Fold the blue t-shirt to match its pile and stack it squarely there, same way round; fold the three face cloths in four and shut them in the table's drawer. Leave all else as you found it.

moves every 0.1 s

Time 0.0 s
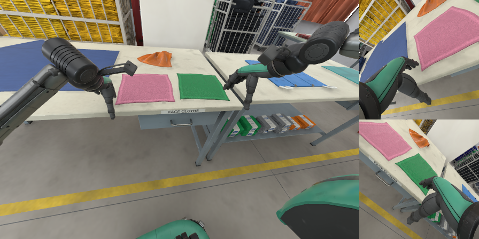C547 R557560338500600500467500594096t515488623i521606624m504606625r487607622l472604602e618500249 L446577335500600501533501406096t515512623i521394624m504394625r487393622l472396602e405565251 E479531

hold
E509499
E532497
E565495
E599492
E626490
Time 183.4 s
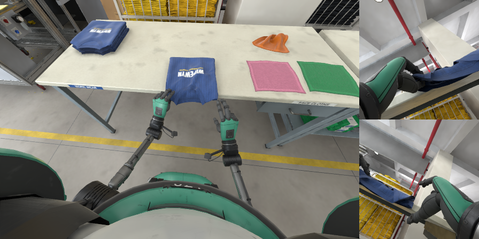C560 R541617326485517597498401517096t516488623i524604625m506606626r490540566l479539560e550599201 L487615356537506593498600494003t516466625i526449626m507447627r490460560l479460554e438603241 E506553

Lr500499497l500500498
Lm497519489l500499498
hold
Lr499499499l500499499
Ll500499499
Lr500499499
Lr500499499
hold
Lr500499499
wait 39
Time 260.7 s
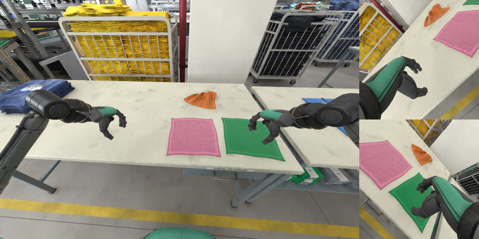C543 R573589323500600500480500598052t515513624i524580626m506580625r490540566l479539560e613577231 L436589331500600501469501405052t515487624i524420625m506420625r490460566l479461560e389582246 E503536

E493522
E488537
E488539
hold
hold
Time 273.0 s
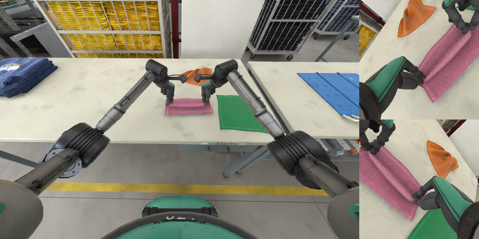C552 R535613367505598480476521595000t515538625i526549625m508553626r490543556l478541551e575577281 L486612369494598480473479406000t514459625i525450626m505448625r490457556l478458551e434575287 E500545

R500500503503500501500t500489499i500519502m499515500r500499505l501498507 L499501503502500499500t501514500i500483501m501485500r500502508l501501504
R500500503t499479500i499521500m499517500r500498505l500499505 L500500503503500500500t500522500i497476500m500480500r500502505l501502505
R500500503502500500500t500476500i497523499m498521501l500499503 L500500504503500500500t499527500i498480499m500478501
R499500504503500501500t500486500i498513499m499512500r500500502l500500502 L501500504503500499500t500515499m500488500r500500502
R499500504503500501500t500496500i498506500m499505500r500500502 L500500503t500505499m500496500r500500502l500500502
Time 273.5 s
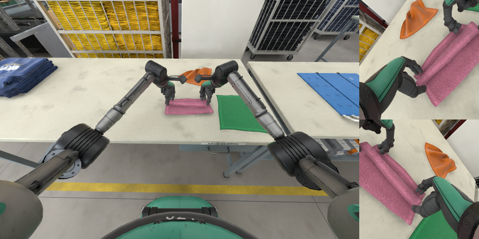C552 R535613369504599484476517596042t515518624i524575625m506575625r490541562l478539557e576578280 L486612371495599485472484405042t515482624i524426626m506424625r490459563l479460556e434576287 E500545

R500500504503500501500r500500502l500500502 L501500503502500499500t500499500r500500502
R500500504t500501500i500499500r500500502 L501500504503500499500r500500502l500500502
R500500503502500500500r500500502 L501500503
R499500503503500501500l501500501 L500500503502499500500
R499500503503500501500 L500500504503499500500
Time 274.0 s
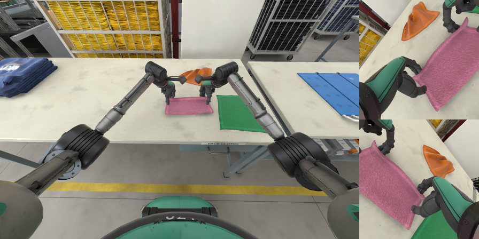C552 R535613372503599488476512596042t515518624i524575626m506575625r490541565l478539559e576578280 L486612373497599488473488405042t515482624i524425626m506425625r490459566l478460559e434576287 E500545

R500500503503500501500 L500500504503500499500l501501501
R500499503 L500500503502500499500
R500500502
R500500501501500500500 L500500500501500500500
Rr500499501
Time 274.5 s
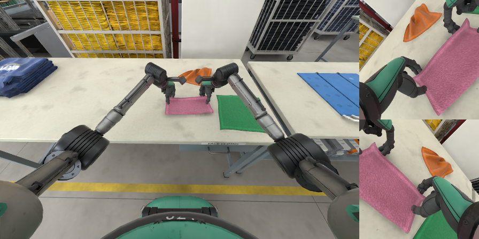C552 R535613373502600491476509597042t515518624i524575626m506575625r490541565l479539560e576579279 L486612374498600491473491404042t515481624i524425626m506425625r490459566l479461560e434577286 E500545

L500499500
hold
hold
hold
R499499505501500500500 L501499505501500500500
R499497510502500500500 L502497509502501499500
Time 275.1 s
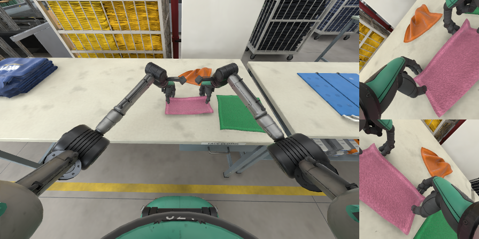C552 R535613374502600492476508597042t515518624i524575626m506575625r490540566l479539560e576579280 L487612376498600492473492404042t515481624i524425626m506425625r490459566l479461560e434576287 E500545

R499489511504500501500 L501489511504502499500
R501481508505500501500 L498481509505505498500
R504472502505500501500 L493471506505509498500
R507468497504500501500 L488468502504513499500
R509473495 L485476500502516499500
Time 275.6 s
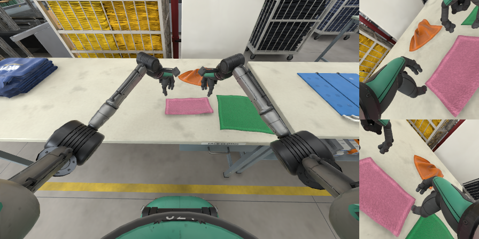C552 R536601377500600500476500597042t515518624i524575626m506575625r490540566l479539560e577577281 L484600379499600500459500409042t515481624i524425626m506425625r490459566l479461560e431573288 E500545

R510483493 L484487499500517499500
R510490491 L483494499500517499500
R510492489500500500500 L482495497500516500500
R510492486 L481496495500516500500
R510492483500501500500 L480496494500517500500
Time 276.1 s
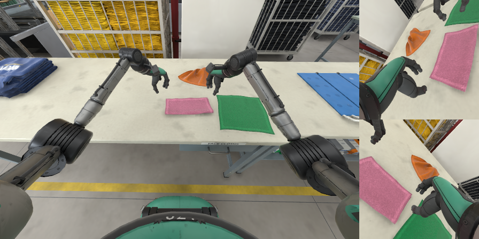C552 R541596371500600500476500597042t515518624i524575626m506575625r490540566l479539560e583577278 L475597378500600500434500425042t515481624i524425626m506425625r490459566l479461560e424571288 E500545

R510493480 L478497493500517499500
R511494478500501500500 L478497491500517499500
R512495475500501500500 L477498489500517500500
R512496473500501500500 L477498489500517500500
R512496470500502500500e521502479 L475498488500517500500
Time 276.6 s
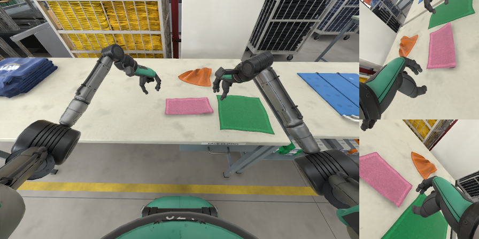C552 R547594359500600501478499598042t515518624i524575626m506575625r490540566l479539560e591580269 L463596373500600501414501449042t515481624i524425626m506425625r490459566l479461560e417570286 E500545

R512496468 L474498487499516500500
R512497466 L473498485499516500500
R512498464499501500500 L472498484499517500500
R512498463499502500500 L472499483500516500500
R513498463499502500500 L472499483500516500500
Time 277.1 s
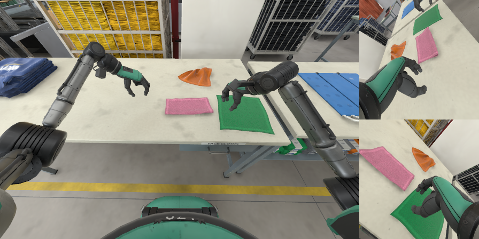C552 R553592340500600501481499598042t515518624i524575626m506575625r490540566l479539560e601580255 L449596366500600501403501475042t515481624i524425626m506425625r490459566l479461560e411568284 E500545

R513499462499502500500 L473499482499515500500
R512499463500502500500 L474499483499514500500
R511500466500502500500 L476500484499513500500
R509500470 L479500486500511500500
R507500477499501500500 L484500489500508500500
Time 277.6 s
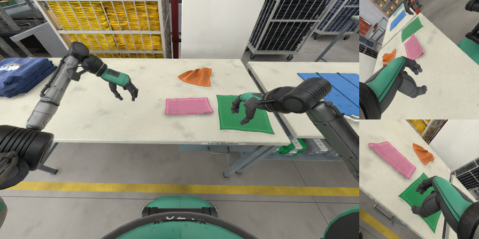C552 R558592323500600502483498599042t515518624i524575626m506575625r490540566l479539560e610578238 L436595358501600501400501498042t515481624i524425626m506425625r490459566l479461560e405567281 E500545

R505500484 L489500493499505500500
R503500492 L494500497499503500500
hold
hold
hold
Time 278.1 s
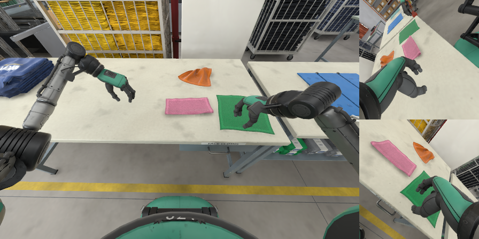C552 R559592320500600501484499599042t515518624i524575626m506575625r490540566l479539560e611577234 L434596356501600500400501502042t515481624i524425626m506425625r490459566l479461560e404566281 E500545

B501497500
B503487500
B506473500
B508459500
B511448500
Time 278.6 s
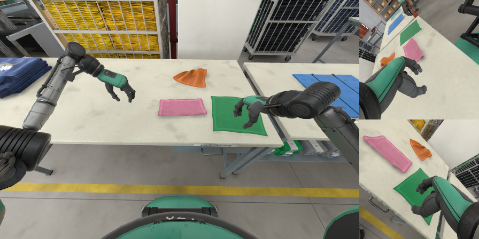C552 R559592320500600501484499599042t515518624i524575626m506575625r490540566l479539560e610577234 L435596357501600500400501502042t515481624i524425626m506425625r490459566l479461560e402566280 E500545

B513440500
B513437500
L500500500 B513438500
B512443500
B511451500
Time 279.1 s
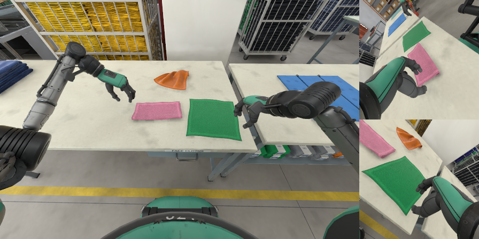C552 R559592320500600501484499599042t515518624i524575626m506575625r490540566l479539560e608577234 L434595356500600500400500502042t515481624i524425626m506425625r490459566l479461560e400566280 E500545

B508462500
B505476500
hold
hold
hold
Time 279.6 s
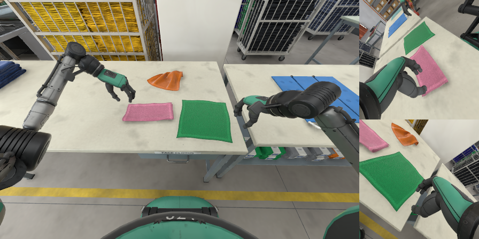C552 R559592320500600501484499599042t515518624i524575626m506575625r490540566l479539560e612577234 L435595356501600500400501502042t515481624i524425626m506425625r490459566l479461560e404566281 E500545

hold
hold
hold
hold
hold
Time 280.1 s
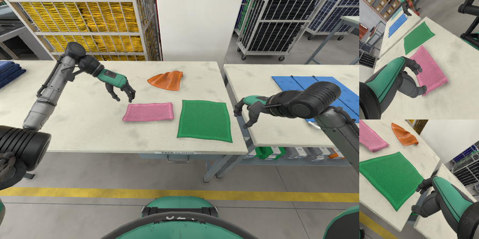C552 R559592320500600501484499599042t515518624i524575626m506575625r490540566l479539560e611577234 L434595356501600500400501502042t515481624i524425626m506425625r490459566l479461560e404566281 E500545

hold
hold
hold
L501502500
L501505500500499500500
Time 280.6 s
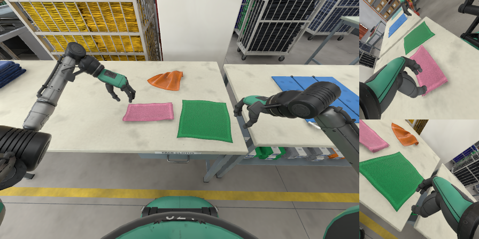C552 R559592320500600501484499599042t515518624i524575626m506575625r490540566l479539560e611577234 L435596356501600500400501502042t515481624i524425626m506425625r490459566l479461560e404566281 E500545

L502509500500498500500
L503511500500498500500
L504514501500498500500
L504516500500498500500
L504517500500498500500
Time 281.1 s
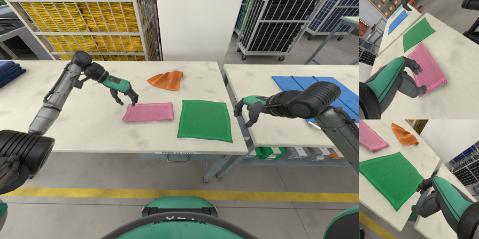C552 R559592320500600501484499599042t515518624i524575626m506575625r490540566l479539560e611577234 L436603357501600500400501498042t515481624i524425626m506425625r490459566l479461560e405569279 E500545

L503516500500498500500
L502517500
L502517500
L502515500
L502513500
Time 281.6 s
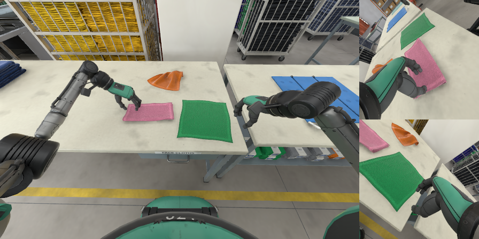C552 R559592320500600501484499599042t515518624i524575626m506575625r490540566l479539560e611577234 L437611357501600500400501497042t515481624i524425626m506425625r490459566l479461560e406572278 E500545

L501510499
L500507499
L500503500
hold
L500500500
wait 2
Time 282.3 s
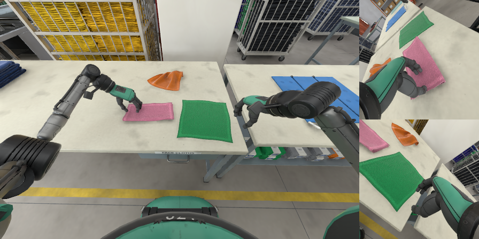C552 R559592320500600501484499599042t515518624i524575626m506575625r490540566l479539560e611577234 L438614357501600500400501497042t515481624i524425626m506425625r490459566l479461560e406573278 E500545

L500501500
L500502500
L500503500
L500504500
L500504500
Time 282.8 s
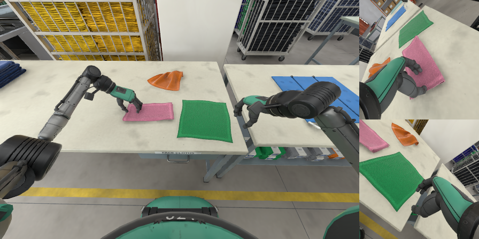C552 R559592320500600501484499599042t515518624i524575626m506575625r490540566l479539560e611577234 L438616357501600500400501497042t515481624i524425626m506425625r490459566l479461560e407573278 E500545

L500503500
L500503500
L500504500
hold
hold
Lm500500501
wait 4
Lt500495500i500505500m500505500
hold
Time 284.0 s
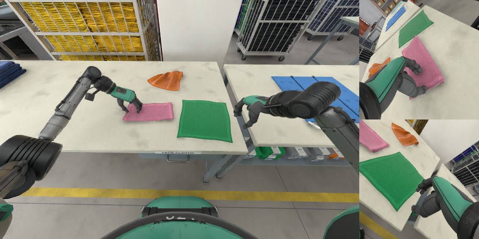C552 R559592320500600501484499599042t515518624i524575626m506575625r490540566l479539560e611577234 L438616357501600500400501497038t515480624i524427625m507427625r490459566l479461560e407573278 E500545

Li500505500m500505500
L500503499t500495500i500505500m500505500
Li500505500m500505500
Lt500495500i500505500m500505500
Lt500495500i500506500m500505500
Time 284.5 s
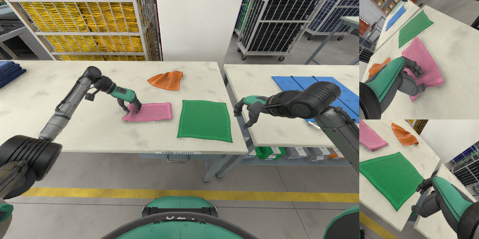C552 R559592320500600501484499599042t515518624i524575626m506575625r490540566l479539560e611577234 L438616357501600500400501497026t515475625i524434626m507434625r490459566l479461560e407573278 E500545

L499504500t500495500i500506500m500505500
Lt500495500i500506500m500505500
Lt500494500i500506500m500505500
Lt500494500i500506500m500505500
Lt500493499i500507499m500505500
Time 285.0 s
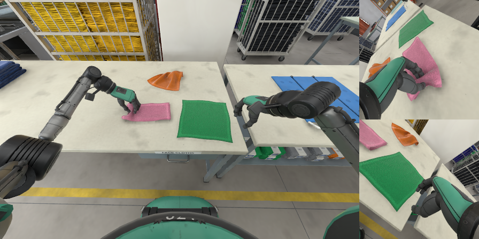C552 R559592320500600501484499599042t515518624i524575626m506575625r490540566l479539560e611577234 L438616357501600500400501496015t515471625i524441626m507441626r490459566l479461560e407573278 E500545

L500504499t500497499i500508499m500506500
Li500508499m499506499
L499503499i499501499m499507499
Li499500499m499507499
L499504499
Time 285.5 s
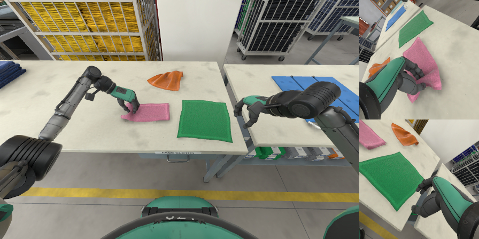C552 R559592320500600501484499599042t515518624i524575626m506575625r490540566l479539560e611577234 L438616357501600500400501497013t515473625i524444625m506446626r490459566l479461560e407573278 E500545

Lt500490498i499505499m500503498
Lt501478493i498511496m499508494r500500498l500500498
Lt503468487i497516494m499513492r500500497
L499503500t504468486i496515493m499514492l501500497
Li496514494r500500497
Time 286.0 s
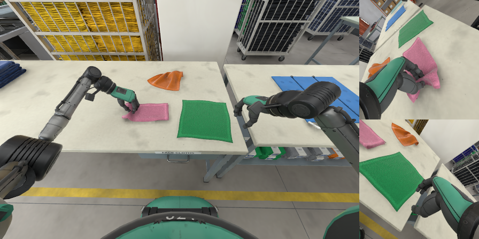C552 R559592320500600501484499599042t515518624i524575626m506575625r490540566l479539560e611577234 L438616357501600500400501497003t514466624i521448625m505448624r490460563l479461557e407573278 E500545

Li496515493r500500497l501499497
L500503500
Lt505469486i499516493m500514492r500500497l500500498
Ll500500498
Lr500499497l500500498
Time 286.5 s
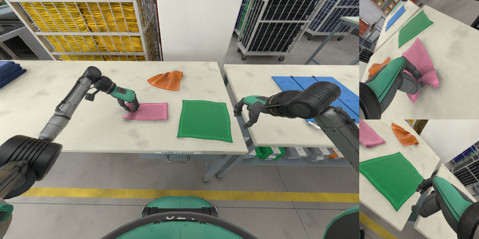C552 R559592320500600501484499599042t515518624i524575626m506575625r490540566l479539560e611577234 L438616357501600500400501497003t513467624i517448625m506449624r490460559l479460553e407573278 E500545

L500500500l500499498
L500499500i502516493r500499498
L500496500500500501500l500499499
L501491500t505468486m499514493r499499499l500499499
L503486500500500502500t504467486i494514494
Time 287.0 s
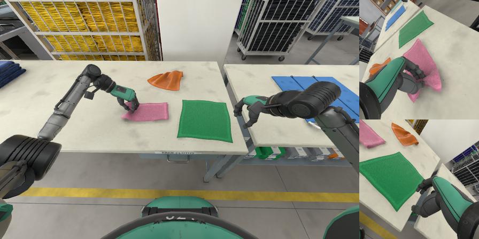C552 R559592320500600501484499599042t515518624i524575626m506575625r490540566l479539560e611577234 L438614357500600500400500497002t515467624i527451624m505449625r490458557l478459551e407573278 E500545

L504483500500500503500m499515492l500499499
L505483500500500503500t504466485m500515492r500499499
L506483500500500503500t504465485
L508484500m500515491
L511484500500501502500i493513494m499516491
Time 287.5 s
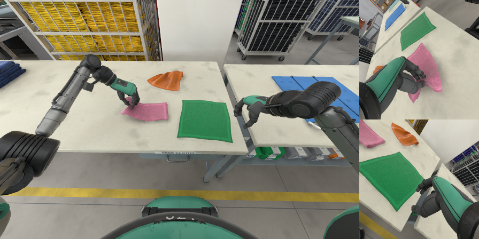C552 R559592320500600501484499599042t515518624i524575626m506575625r490540566l479539560e611577234 L441605357495600500400495497002t515468625i526452625m505450625r490457556l478458551e406571279 E500545

L513486500500501503500t504464484
L514487501500500503500
L515489501500500503500i496517492
L516491501
L517492500500500502500
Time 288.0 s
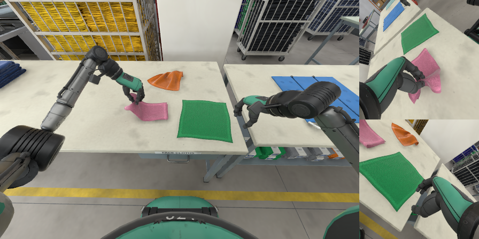C552 R559592320500600501484499599042t515518624i524575626m506575625r490540566l479539560e611577234 L448600357490600500401490497002t515467625i524451625m506450625r490457556l478458551e409569282 E500545

L517493500500500503500
L518495500500500503500
L518498501500500503500i495515493
L518500501500500503500
L519501500m498516491
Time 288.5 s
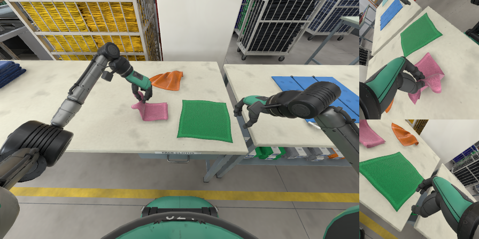C552 R559592320500600501484499599042t515518624i524575626m506575625r490540566l479539560e611577234 L457598357485599500401485497002t514468625i523452625m506450625r490457556l478458551e413569285 E500545

L518503500500501502500
L518504500500501503500i496516493
L517506500500500504500t505463484
L516509501500500503500m497516491
L514512500500500503500
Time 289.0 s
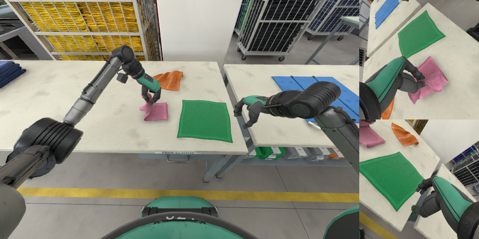C552 R559592320500600501484499599042t515518624i524575626m506575625r490540566l479539560e611577234 L466602358480598500402480498002t514468625i522452625m507451625r490457556l478458551e419569287 E500545

L511514500500500503500t505462483i496516492
L509514500500500503500m497517490
L506514500500500503500
L504512500500501502500
L502509500500500502500
